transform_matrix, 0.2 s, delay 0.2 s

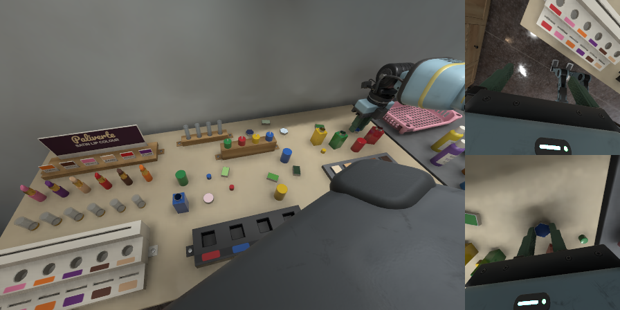R 383 -733 798, 2 0 -100, -29 -96 -1, 28. L 335 369 978, 0 0 -100, 0 -100 0, 110. Base. Head -32 50. Camera 195 -41 1260, 55 -34 -77, -53 -85 0
right matrix: 0.957 -0.288 0.020 0.383 -0.288 -0.958 0.004 -0.733 0.018 -0.010 -1.000 0.798; gripper: 0.028
left matrix: 1.000 0.001 0.000 0.335 0.001 -1.000 0.000 0.369 0.000 0.000 -1.000 0.978; gripper: 0.110
base: 0.000 0.000 0.000
head: -0.559 0.872

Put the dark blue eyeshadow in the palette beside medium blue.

right matrix: 0.968 -0.251 0.020 0.380 -0.251 -0.968 0.005 -0.730 0.018 -0.010 -1.000 0.845; gripper: 0.025
